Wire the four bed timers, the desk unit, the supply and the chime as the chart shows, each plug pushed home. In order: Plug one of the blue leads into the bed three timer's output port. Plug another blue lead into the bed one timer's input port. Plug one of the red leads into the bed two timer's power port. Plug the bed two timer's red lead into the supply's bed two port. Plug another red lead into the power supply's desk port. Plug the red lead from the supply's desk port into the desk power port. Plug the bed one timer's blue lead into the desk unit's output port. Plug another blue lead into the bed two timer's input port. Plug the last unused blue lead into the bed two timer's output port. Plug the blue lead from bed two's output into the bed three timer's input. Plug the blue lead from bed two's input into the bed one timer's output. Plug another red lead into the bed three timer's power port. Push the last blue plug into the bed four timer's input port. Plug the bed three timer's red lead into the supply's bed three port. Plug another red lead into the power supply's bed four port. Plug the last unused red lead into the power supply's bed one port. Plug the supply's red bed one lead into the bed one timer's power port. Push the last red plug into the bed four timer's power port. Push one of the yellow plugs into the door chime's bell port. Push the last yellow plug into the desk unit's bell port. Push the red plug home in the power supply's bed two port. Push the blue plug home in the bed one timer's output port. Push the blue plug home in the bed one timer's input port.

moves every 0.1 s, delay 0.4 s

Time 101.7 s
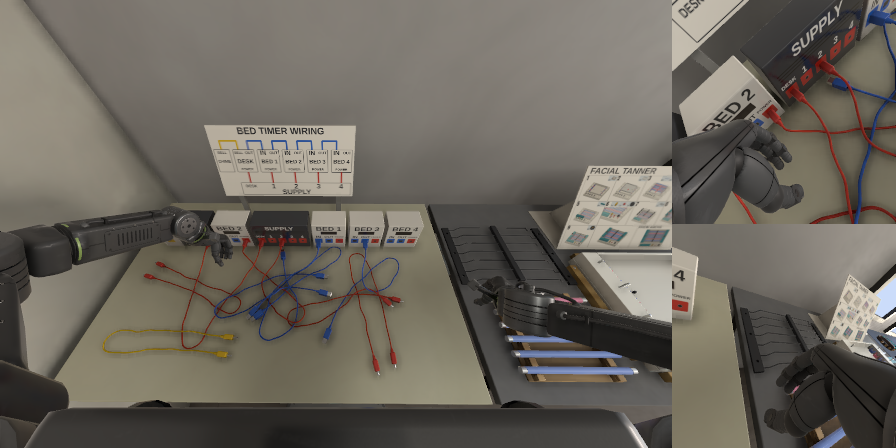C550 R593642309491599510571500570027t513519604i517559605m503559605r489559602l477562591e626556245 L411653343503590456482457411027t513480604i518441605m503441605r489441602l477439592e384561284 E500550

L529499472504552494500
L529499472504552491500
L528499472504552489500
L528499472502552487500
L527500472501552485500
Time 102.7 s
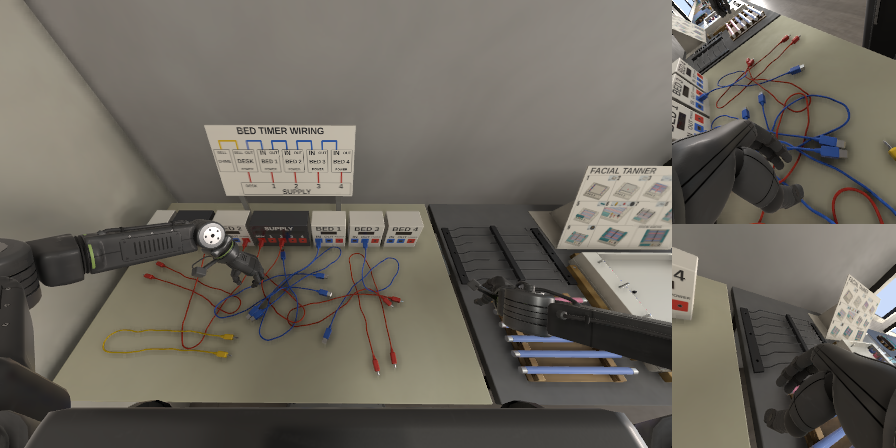C550 R593642309491599510571500570027t513519604i517559605m503559605r489559602l477562591e626556245 L433653323475596487403475505027t513480604i518441605m503441605r489441602l477439592e384565284 E500550

L514521487494526492500
L508514492496515495500
hold
hold
hold
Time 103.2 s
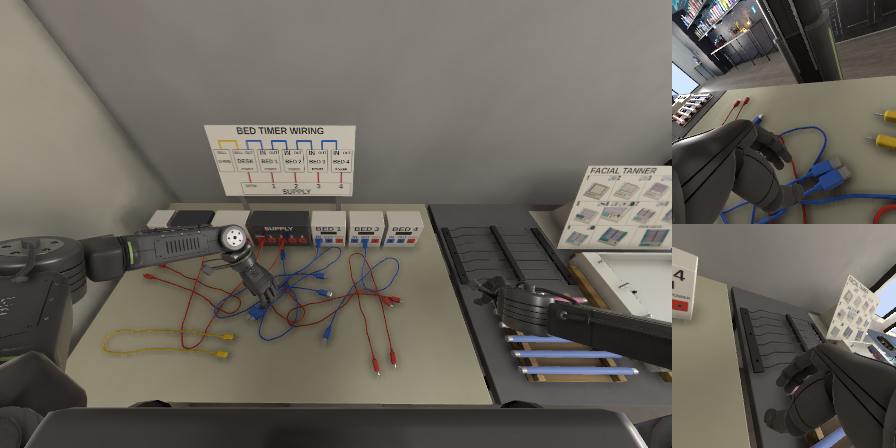C550 R592642309491599510571500570027t513519604i517559605m503559605r489559602l477562591e626556244 L443659315488599491422496562027t513480604i518441605m503441605r489441602l477439592e391571289 E500550

L499500499
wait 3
L499500499
L498500499
hold
hold
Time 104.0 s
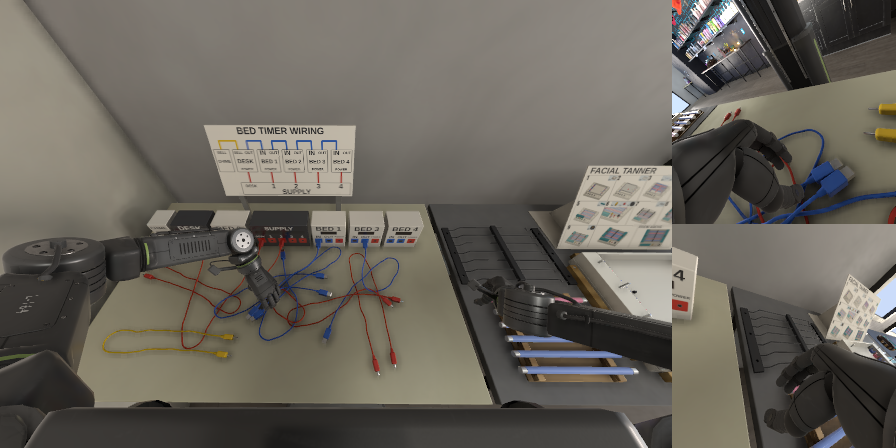C550 R592642309491599510571500570027t513519604i517559605m503559605r489559602l477562591e626556244 L444661313491599489428500569027t513480604i518441605m503441605r489441602l477439592e395575291 E500550

hold
L499500498t500498500i500502500m500503500r500503500l500502500
L499502497t500496500i500504500m500505500r500505500l500504500
L498508496i500504500r500506500l500504500
L498515496t500496500i500505500m500505500r500506500l500505500
L498519496t500497500i500505500m500505500r500505500l500506500
L499520498501500500500t500497500i500505500
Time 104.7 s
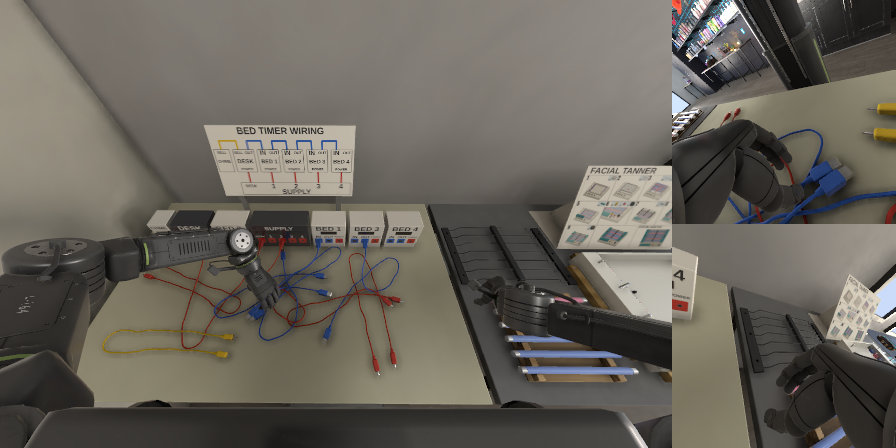C550 R592642309491599510571500570027t513519604i517559605m503559605r489559602l477562591e626556244 L444661313491599489428500569025t513479604i518442605m504442605r489442602l477440592e395575291 E500550

L500518498t500497500
L500513499i500501500m499500500
L499508499t500493498i500504499m500502499
Lt500499500i500501500m500501500
Lt500496499i500502499r500504500l500504500
